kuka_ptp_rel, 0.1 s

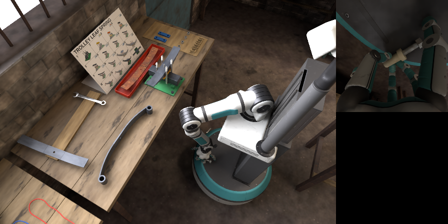R joints -38 98 108 2 -28 -55, 222 122 278, 3 0 -100, -2 100 0, 18, tips 0 -15 147, 94 -31 142, 10 15 146, -10 15 146, -94 -31 143. Torso joints 531. Base. Camera 151 793 1923, 25 -47 -85, -88 -47 0

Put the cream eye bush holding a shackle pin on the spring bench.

PTP_REL {A1 0.25, A2 -0.32, A3 0.03, A4 -0.46, A5 0.78, A6 -0.36}
GRIP(2.6)
SET_little({little_x 1.3, little_y 0.3, little_z 0.5})
